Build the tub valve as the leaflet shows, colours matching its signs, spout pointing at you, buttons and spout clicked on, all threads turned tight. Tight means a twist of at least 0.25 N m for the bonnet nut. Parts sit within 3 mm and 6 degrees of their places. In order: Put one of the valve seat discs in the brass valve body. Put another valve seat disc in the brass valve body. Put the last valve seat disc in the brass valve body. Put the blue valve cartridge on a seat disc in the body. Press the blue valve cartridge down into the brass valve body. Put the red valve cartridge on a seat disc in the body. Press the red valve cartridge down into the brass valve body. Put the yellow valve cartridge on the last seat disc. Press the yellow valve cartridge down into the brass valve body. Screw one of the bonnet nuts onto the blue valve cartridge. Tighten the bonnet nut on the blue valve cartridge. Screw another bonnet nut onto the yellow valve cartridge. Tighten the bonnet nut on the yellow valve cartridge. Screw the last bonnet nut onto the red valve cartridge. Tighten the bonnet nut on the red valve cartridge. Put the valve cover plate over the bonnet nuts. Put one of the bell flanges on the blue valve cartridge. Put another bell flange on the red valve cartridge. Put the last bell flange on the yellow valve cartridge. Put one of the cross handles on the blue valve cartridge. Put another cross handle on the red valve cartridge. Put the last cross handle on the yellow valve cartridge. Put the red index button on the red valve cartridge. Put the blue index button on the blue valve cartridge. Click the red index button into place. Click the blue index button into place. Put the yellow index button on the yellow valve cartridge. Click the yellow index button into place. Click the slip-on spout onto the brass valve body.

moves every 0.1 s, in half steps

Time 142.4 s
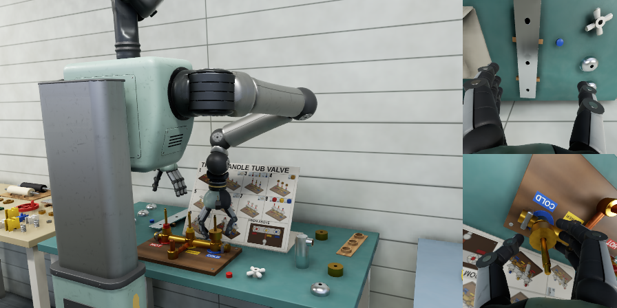C510 R483621554495600498403495477059t500463644i523535646m500540647r477534646e550516541 L427606644500600501415499553126t500576645i523427646m500426647r477425647e363508621

R497498500500390500500m500497500
R497498500500390500500i500501500m500497500
R497500500500392500500e477478525
R496500498500390500500
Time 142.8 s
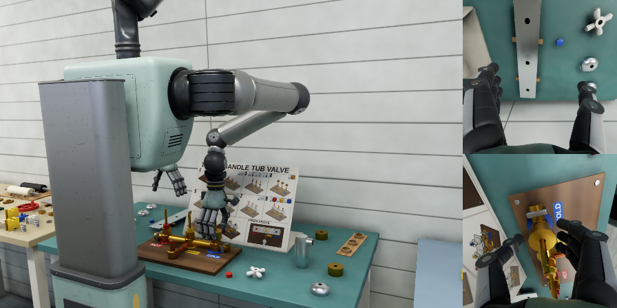C510 R483620554499600495451495413057t500463644i523535646m500537647r477535646e546512546 L427606644500600501415499553126t500576645i523427646m500426647r477425647e363508621

R496498498498392501500
R495498497498390501500
R496498495501392502500e477476522
R498500494501392502500
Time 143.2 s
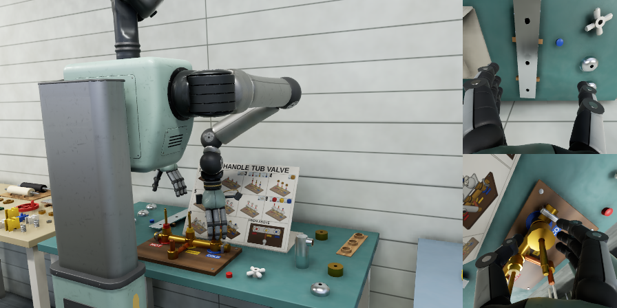C510 R482620554502600494530494405056t500463644i523536646m500537647r477535646e540507551 L427606644500600501415499553126t500576645i523427646m500426647r477425647e363508621

R499498496500390500500
R498498494500390500500
R499498493501390502500e479480516
R499500493500392503500
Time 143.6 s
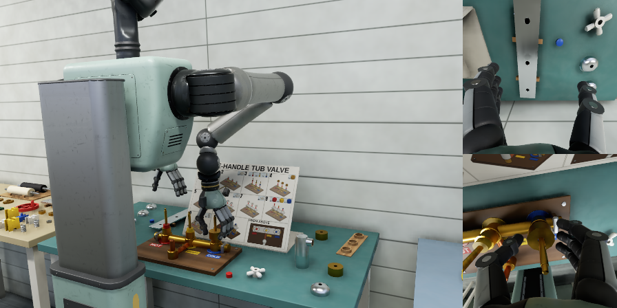C510 R481620553506600497590494458056t500463644i523536646m500537647r477535646e535503555 L427606644500600501415499553126t500576645i523427646m500426647r477425647e363508621

R500500494500392500500t500502500i500499500m500498500r500499500
R502500493500392500500t500505500i500495500m500495500r500495500e502500499
R503498495500392500500t500508500i500492500m500492500r500492500e519514489
R503498495500392503500t500511500i500489500m500489500r500490500 Le504500502
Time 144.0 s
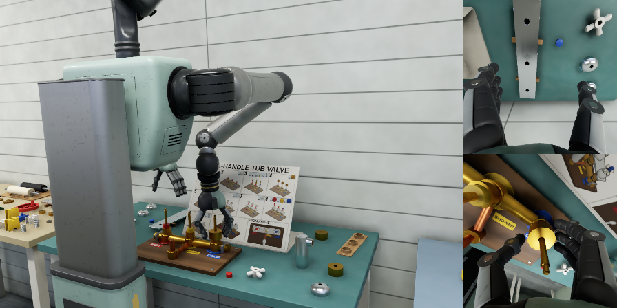C510 R482620553506600501593494536046t500467645i523530646m500532647r477530646e535503555 L427605644500600501415499553126t500576645i523427646m500426647r477425647e363508621

R505498496501390502500t500511500i500488500m500488500r500489500
R503500495500390500500t500502500i500500499m500499500r500501500
R502496499500398500500t500513496i500497499m500492498r500497499
R500498497500436500500t500527488i500489496m500484494r500490496
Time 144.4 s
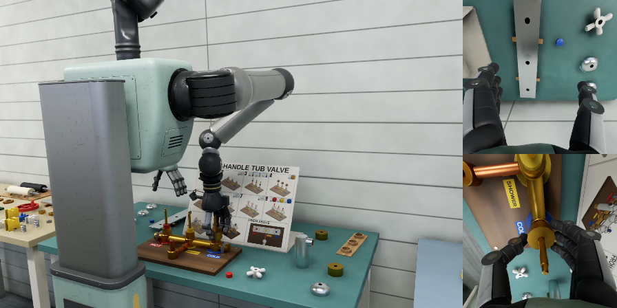C510 R483620552504600504543495590039t500473644i523524646m500530647r477524646e535500554 L427606644500600501415499553126t500576645i523427646m500426647r477425647e363508621

R500498497500476500500t500532485i500485495m500480493r500485495
Rt500523490i500491497m500481494r500492497
Rt500525488i500488496m500478493r500496499
R500498500500508500500t500530485i500485495m500474492r500497500
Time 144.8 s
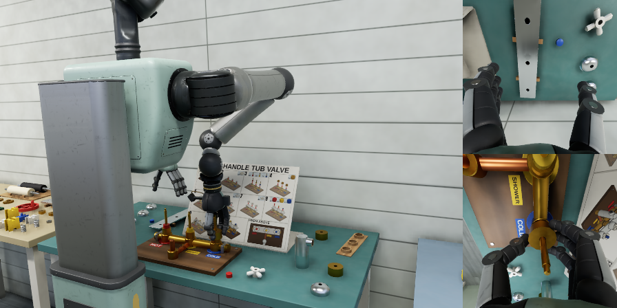C510 R483621552504600504539495592037t500476643i523523645m500531647r477514642e535500554 L427606644500600501415499553126t500576645i523427646m500426647r477425647e363508621

R498498501500546500500e498500501
R497496500500586500500t500534483i500480494m500470491r500492499
R497498503500606500500m500470490r500493498
R498498504500610500500
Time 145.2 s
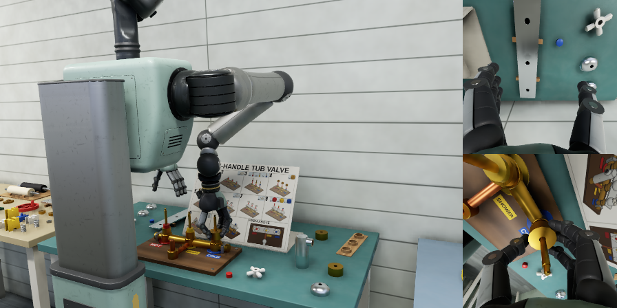C510 R482621552506600502585494553037t500476643i523522645m500530647r477511643e535502554 L427606644500600501415499553126t500576645i523427646m500426647r477425647e363508621

R500498503502610499500
R501498504502610499500
R502498506500610500500e513514491
R504498505500608500500
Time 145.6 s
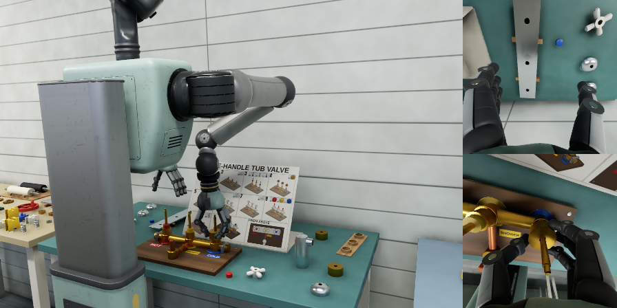C510 R481621553506600498597494475037t500476643i523522645m500530647r477511643e537507554 L427606644500600501415499553126t500576645i523427646m500426647r477425647e363508621

R505496503499608498500
R507498505499610498500
R508498503502610499500i500480493m500470490r500497499
R510496502502608499500e521514479
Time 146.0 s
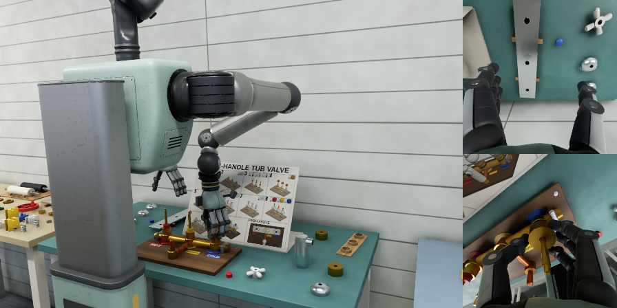C510 R481621554503600495549494413037t500476643i523522645m500530647r477511643e540511551 L427606644500600501415499553126t500576645i523427646m500426647r477425647e363508621

R510496499499608498500e521512479
R510498499499610498500e523514478
R511496498500608497500
R512496495500612497500
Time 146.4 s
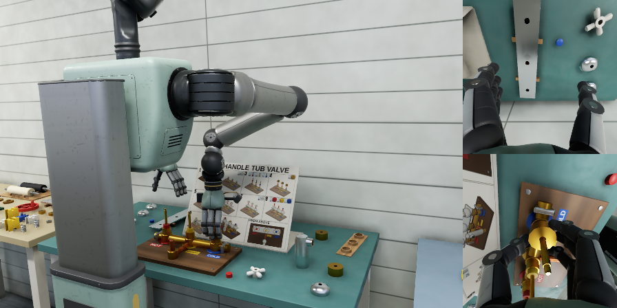C510 R481621555499600494471494404037t500476643i523522645m500531647r477512643e545514546 L427606644500600501415499553126t500576645i523427646m500426647r477425647e363508621

R510498494500608500500
R510496494500608500500
R509496492499608498500e520510477
R508498491499610498500
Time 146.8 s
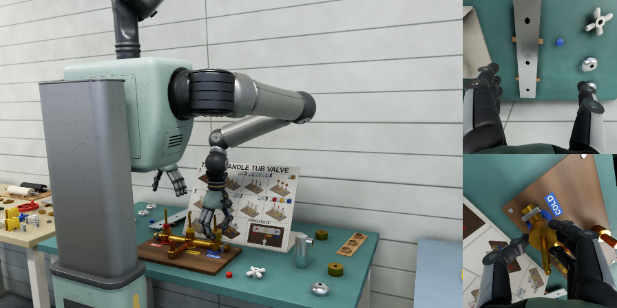C510 R482621555496600497411495454037t500477643i523523646m500531647r477512643e550519541 L428606644500600501415499553126t500576645i523427646m500426647r477425647e363508621

R506496489499612498500
R505496490499610498500
R504498489499610498500e508512488
R502496490502612499500m500469490r500495498
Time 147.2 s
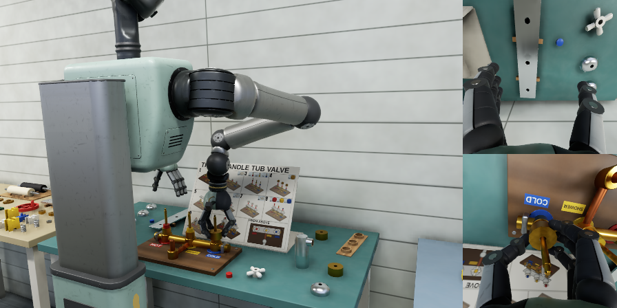C510 R483621553495600501405495531037t500477643i523522645m500531647r477513643e552522537 L428606644500600501415499553126t500576645i523427646m500426647r477425647e363508621

R501496492502612499500e500508497
R500498497500606500500t500533484i500483494m500468489r500490496e494492508
R504498502500570500500i500488495r500483494
R505498503500530500500t500532484i500491496r500480493
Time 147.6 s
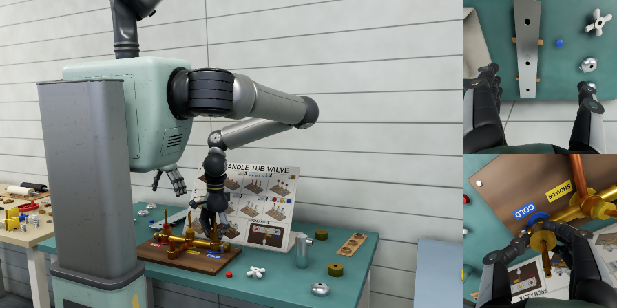C510 R482621552497600504437495577037t500477643i523513644m500532647r477522645e551522538 L427606644500600501415499553126t500576645i523427646m500426647r477425647e363508621

Ri500496498r500478492
hold
Rt500525490i500498499m500475493r500483495
Rt500509498i500499500m500491499r500494499
Rt500499500i500501500m500500501r500500501
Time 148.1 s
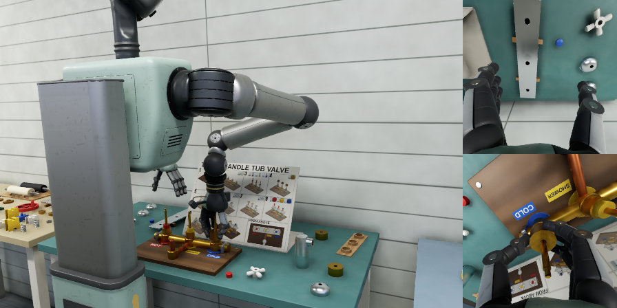C510 R482621552497600504438495578038t500476643i523513644m500532647r477522646e551522538 L427606644500600501415499553126t500576645i523427646m500426647r477425647e363508621

Rm500501500r500501500
Rt500500499i500502499
Rt500500499m500500499r500500499
Rt500498500i500505500m500502500r500502500
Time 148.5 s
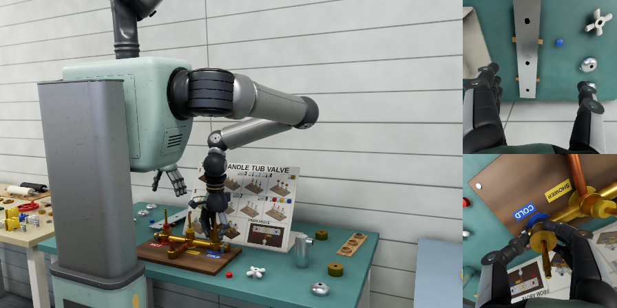C510 R482621552497600504439495579042t500474643i523513644m500534648r477525646e551523538 L427606644500600501415499553126t500576645i523427646m500426647r477425647e363508621

Rt500492501i500513501m500506499r500507500
Rt500487501i500525502m500509499r500512500
Rt500489501i500530501m500507499r500513500
Rt500493501i500526500m500502500r500507501
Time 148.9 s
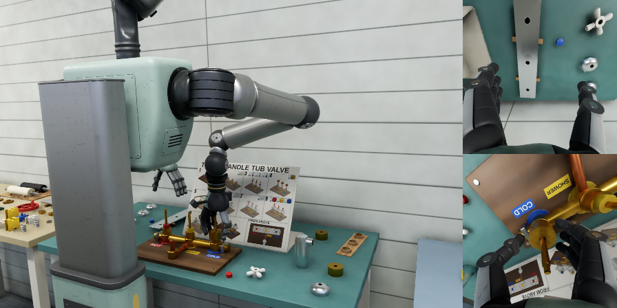C510 R483621553497600504439495579061t500464644i523538646m500542647r477537646e552522537 L428606644500600501415499553126t500576645i523427646m500426647r477425647e363508621

Ri500507501m500498500r500502501
R497494497i500497501m500497500
R497478497i500492501m500497500r500499500
R500458497t500499500m500497500e499462508
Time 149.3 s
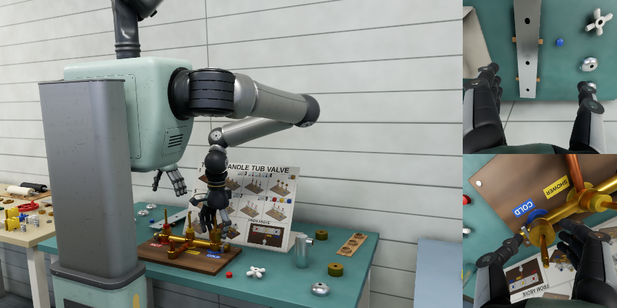C510 R483618553497600504440495580060t500462645i523539647m500539647r477537647e552521538 L427606644500600501415499553126t500576645i523427646m500426647r477425647e363508621

R502438499m500497500e497430515
R500424497499496498500m500499500r500499500e497418515
R499420498500478500500m500498500e498416507
R502426496500458500500e502412496
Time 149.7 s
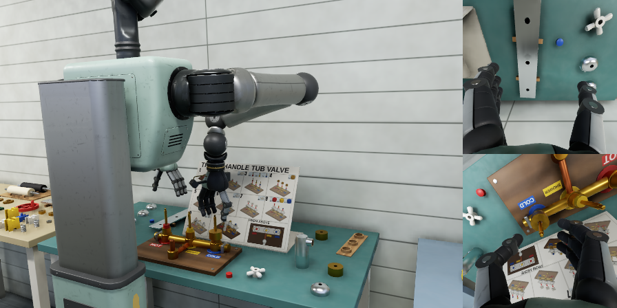C510 R483602553497600504431495572058t500462645i523537647m500537647r477537647e551505540 L427606644500600501415499553126t500576645i523427646m500426647r477425647e363508621

R520418493500440500500e518408469
R542418490500430500500e534424439
R569444485500426500500e555458410
R594476480500424500500e563486390
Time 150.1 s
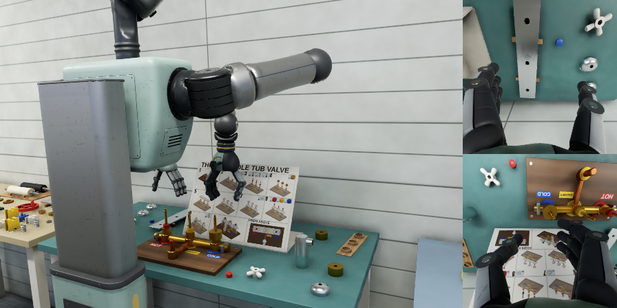C510 R494588551496600502404495528057t500461645i523537647m500537647r477537647e558489529 L427606644500600501415499553126t500576645i523427646m500426647r477425647e363508621

R605504478502424499500e559508385
R602520480502426499500e547520396
R604524479502424499500e536522398
R601524476500422497500e528520407
